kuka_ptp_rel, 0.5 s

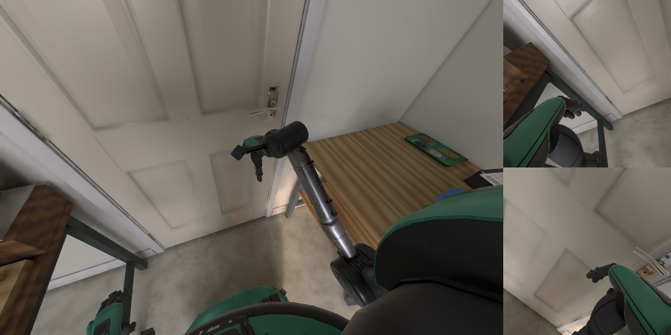R joints 13 14 -9 129 10 -92 14, 467 -170 935, 8 3 -100, 99 8 9, 96, tips 15 -12 123, 24 106 124, 6 106 125, -10 40 66, -22 39 60. L joints -45 22 -4 114 -37 -27 67, 254 293 646, 17 5 -98, -95 -26 -18, 77, tips 15 -13 124, 21 -106 124, 4 -106 126, -13 -107 121, -21 -38 54. Torso joints 276. Base. Head -20 42. Camera 118 -28 1329, 63 -25 -74, -34 -94 3

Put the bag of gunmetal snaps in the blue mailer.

R: PTP_REL {A1 -10.16, A2 0.85, A3 22.32, A4 -0.78, A5 -1.43, A6 1.42, A7 6.03}
L: GRIP(77.5)
